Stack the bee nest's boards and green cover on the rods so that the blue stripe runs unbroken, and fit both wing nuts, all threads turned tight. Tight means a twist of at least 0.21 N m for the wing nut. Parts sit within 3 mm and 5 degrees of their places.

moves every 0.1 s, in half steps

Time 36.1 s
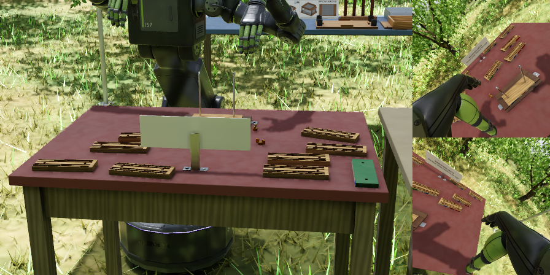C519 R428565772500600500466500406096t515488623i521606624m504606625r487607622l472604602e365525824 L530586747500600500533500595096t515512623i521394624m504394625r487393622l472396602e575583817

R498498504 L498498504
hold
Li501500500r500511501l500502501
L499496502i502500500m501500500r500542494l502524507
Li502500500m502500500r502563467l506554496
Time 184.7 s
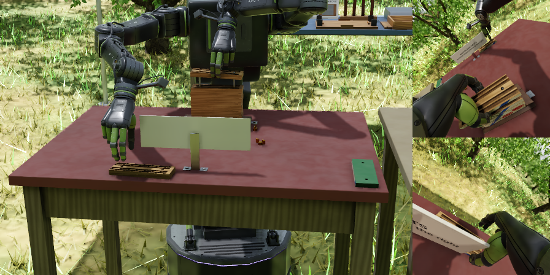C519 R437633632500600500475500403069t515505624i524588626m506589626r490541566l478539559e419573728 L503604739495600501518500598051t514486624i524421626m507421625r490457556l478458551e578545728

hold
hold
L502498501
L500498500500498500500
L500500500
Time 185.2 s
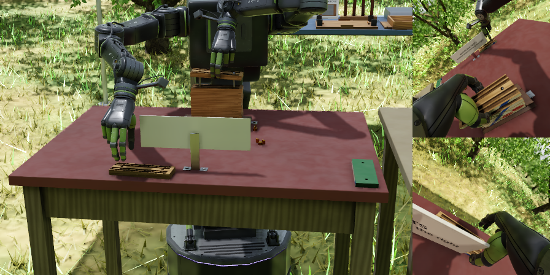C519 R437633632500600500475500403069t515505624i524588626m506589626r490541566l478539559e419573728 L503604739495600501517500599051t514486624i524421626m507421625r490457556l478458551e578545728

L502502501t503477496i498511498m499511498
L501502503
hold
Lt503476495m499511497
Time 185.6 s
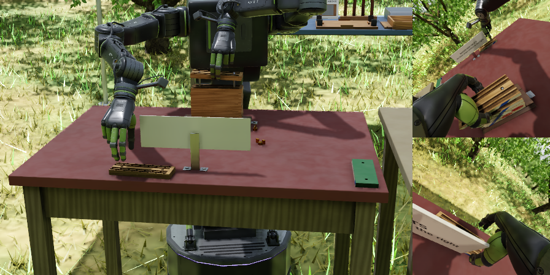C519 R437633632500600500475500403069t515505624i524588626m506589626r490541566l478539559e419573728 L503604739495600501517500599051t515486624i523421625m507421625r490457556l478458551e578545728

hold
R501500503 L504500502t503475495i499512498m500512497
R498512504 L502510501499500497500t502474495m500512497
R495528506 L501520503500500496500
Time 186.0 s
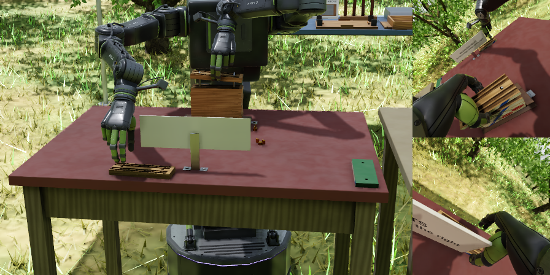C519 R437635632500600500475500403069t515505624i524588626m506589626r490541566l478539559e419573728 L503606739496600501517500599050t515486624i523421625m506421625r490457556l478458551e577546728

R495540506 L499526502498502495500
R496542505 L499528502498502495500
R499534502 L501524503
R501522503 L503516504
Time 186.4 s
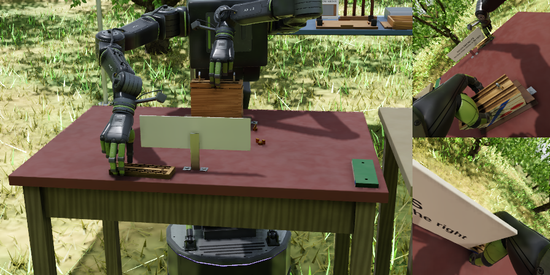C519 R436644633500600500475500403069t515505624i524588626m506589626r490541566l478539559e419578728 L503612739499600501518500598050t515486624i523421625m506421625r490457556l478458551e574548726

R504508502
R503500504
hold
hold
Rt500506500i500496500m500494500 Lt501481497i499509499m500509498
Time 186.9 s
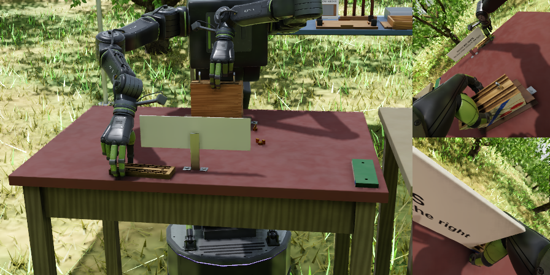C519 R436645633500600500475500403069t515505624i524588626m506589626r490541566l478539559e419579728 L503612739499600500518500598050t515486624i523421625m506421625r490457556l478458551e574549726

Rt500512500i500490500m500488500 Lt500494500i500503500m500503500
Ri500490500 Lt500501500i500499500m500499500
Rt501504500i500499500m500498499 Lt500503500i500497500m500497500
Rt501514498i499495499m500494498r500500498l500500498 Lt500504500i500495500m500495500
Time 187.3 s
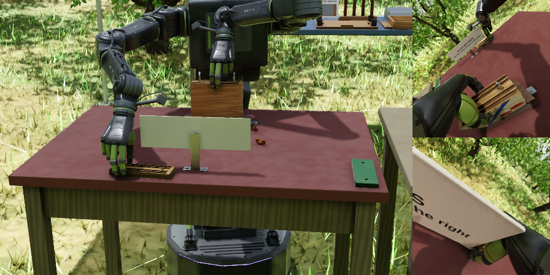C519 R436645633500600500475500403053t515512625i524581626m506580626r490541566l478539559e419579728 L503613739499600500518500598055t515489624i524419625m507419625r490457556l478458551e574549726

Rt502528494i499489498m500488496r500500497l501500497 Lt500509500i500490500m500490500r500502504l500501502
Rt503534491i499483497m499483495 Lt500506500i500494500m500493500r500501503l501502505
Rr500500497l501501497 Lr500502507l500501504
Rt502535491i498480497m499480495r500500497 Lr500500504
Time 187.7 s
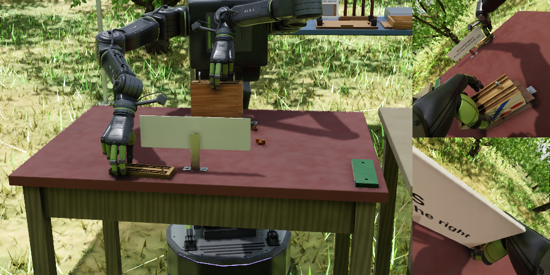C519 R436645633500600500475500403050t515516624i524581625m506581625r490541562l479539556e419579728 L503613739499600501518500598069t515496624i524411625m507411625r490459560l478460555e574549726

Rt502533491i498481497l500500498 Lr500500504l500500502
Rt502529493i499483498m500483496r500500497l500500498 L502494501t500499500r500500502
Rt501525494i499487498m500486497l500500498 L502478501r500500502l501500502
Rt501521496i500489499m500489498r500501497l500501498 L502458501r500500502
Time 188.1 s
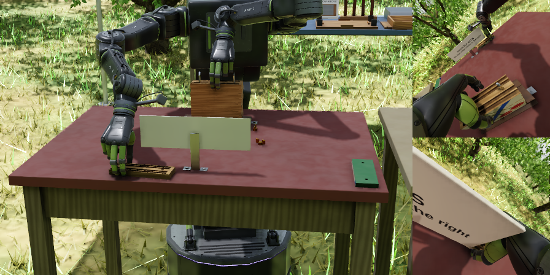C519 R436645633500600500475500403050t515515624i524580625m506580625r490540559l479540553e419579728 L503611739499600501518500598069t515495624i524412625m507411625r490459564l478460557e575548727

Rt500518497i499491499m500490498l500501498 L501436503l500500502e512462512
Rt500516498i500492499m500491498 L509424500r500501501e523456518
Rr499501499l500501499 L544438488l500501501
R504494502t501518497i499491499m500490498 L578462476
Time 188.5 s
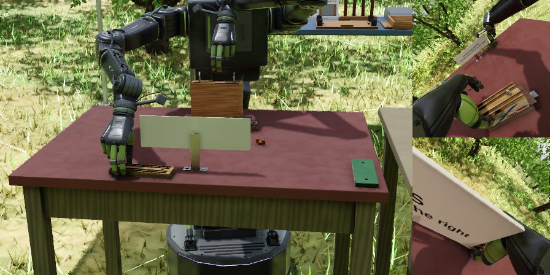C519 R436645633500600500475500403051t514514624i524580625m506580625r490541557l478541551e419579728 L506597738499600500518500598069t515495624i524412625m507411625r490460566l478460559e582541730

R504478502t502524496i499489499m500488498r499501499 L598482468
R504464511t502527495i499488499m499487497r500501499 L601492467l501500500
R505468540t502529494i499487498m499486497 L597494470
R510480567t502528494 L595496469
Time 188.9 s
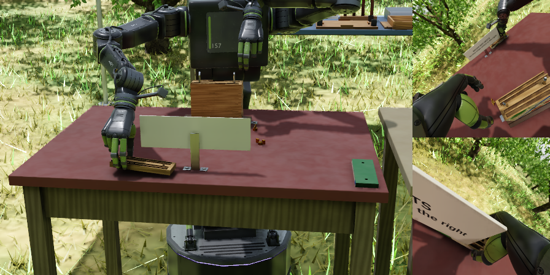C519 R437640636500600500475500403050t514514624i524580626m506580625r490543556l478542551e415576730 L528594730499600501518499598069t515495624i524412625m507411625r490460566l479461559e609546738

R511490581t502527495 L595496469498500499500e609532573
R514494585t502526495i499488498e450486543 L598496468e602532583
R514492585 L598496468e589536586
R519482580t502525495i499489498m500488497 L601496467e577540589
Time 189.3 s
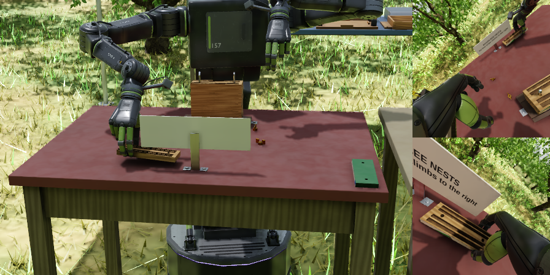C519 R440638656500600499475499403050t514514624i524579625m506579625r490543556l478542551e401573742 L552594721500600501518499598069t515495624i524412625m507411625r490460566l479461559e635556760

R534462563503496499500t502524496i499490499 L599496466e563532589
R553440550503492499500t502523496m500489498 L599496466497498501500
R568438547502490501500 L592496467
R574446549502490501500 L586496471
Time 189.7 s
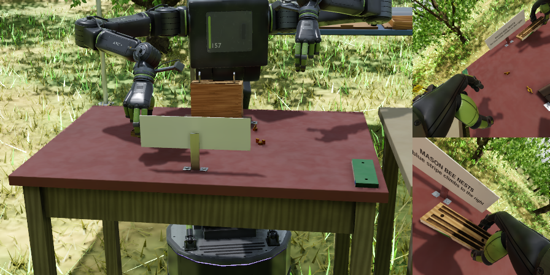C519 R450628666500600500480500402051t514514624i524580625m507580625r490543556l478542551e400569743 L571593714499600500517500599069t515495624i524412625m507411625r490460566l479461559e643561774

R579452552500490500500t502522496 L564496478
R578454554500490500500e518478482 L542496487
R578454554501488498500t502523496e524472478 L521496494
R578456554503488499500
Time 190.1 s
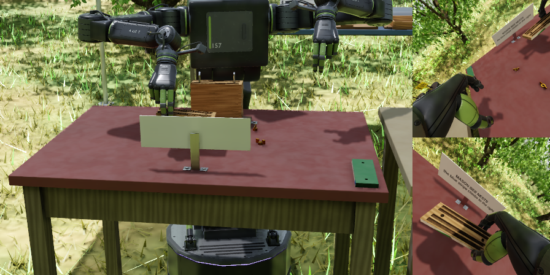C519 R468618677500600499488499401051t514514624i524580626m507580626r490543556l478542551e404565740 L582593710499600501517500599069t515495624i524412625m507411625r490460566l479461559e646563781

R577456553502490501500t502524495i499489498m499488497 L499498502
R578456554500490500500
R578456554500490500500
R578456554501488498500t502525495
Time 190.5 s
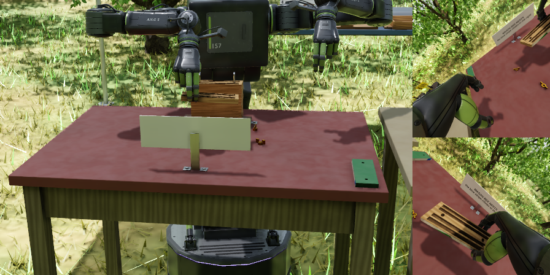C519 R486608689499600499495499400050t515514624i524580625m506579625r490543556l478542551e413560733 L582593710500600500517500599069t515495624i524412625m507411625r490460566l479461559e646563781

R577456553501488498500e557466470 L499498502
R577456553502490501500e560464469
R573458551500490500500e564464473
R567462546500490500500
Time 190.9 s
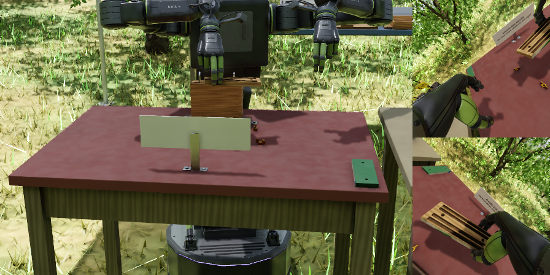C519 R503599700500600500504500400050t515514624i524580625m506580625r490543556l478542551e426552726 L582593710500600500517500599069t515495624i524412625m507411625r490460566l479461559e646563781

R550470535500492500500
R532480525
R514490513501498498500
hold
